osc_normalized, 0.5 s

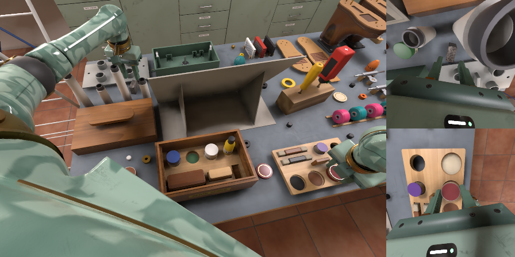R 503 -230 46, 23 -14 -96, -55 -84 0, 43. L 478 541 74, -1 1 -100, -36 93 1, 37. Base. Head 32 57. Camera 121 37 574, 46 28 -84, 52 -85 0

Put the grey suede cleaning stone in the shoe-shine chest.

[0.000, -0.004, -0.029, 0.000, 0.000, 0.000, 0.32, 0.001, 0.000, -0.011, 0.004, -0.006, 0.007, 0.32, 0.000, 0.000, 0.000, 0.000, 0.000]
